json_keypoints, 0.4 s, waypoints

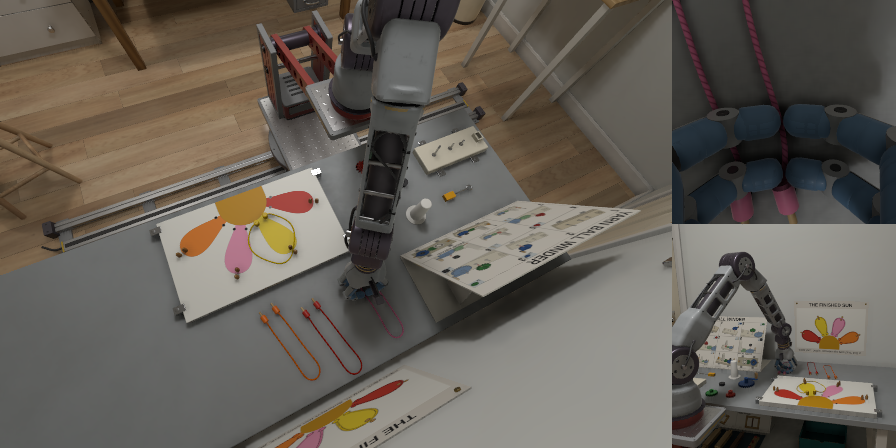R 852 -248 3, 27 -3 -96, -12 -99 0, 1, tips 18 -9 130, 18 8 130, -18 8 131, -18 -9 130. Base. Camera 891 -418 790, -27 22 -94, 42 90 9
{"arm": {"points": [820.0, -243.8, 118.9, 853.1, -237.1, 3.2, 850.6, -258.1, 3.2], "thumb": [18.4, -9.2, 130.4], "index": [18.4, 8.0, 130.4], "middle": [-18.4, 8.4, 130.5], "ring": [-18.4, -9.0, 130.5]}, "base": [0.0, 0.0, 0.000]}

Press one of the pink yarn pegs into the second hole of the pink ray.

{"arm": {"points": [820.5, -243.7, 118.0, 853.2, -237.9, 2.3, 850.8, -257.7, 2.3], "thumb": [18.4, -2.3, 130.8], "index": [18.4, 0.1, 131.0], "middle": [-18.4, 6.5, 131.3], "ring": [-18.4, -5.8, 130.3]}, "base": [0.0, 0.4, 0.000]}
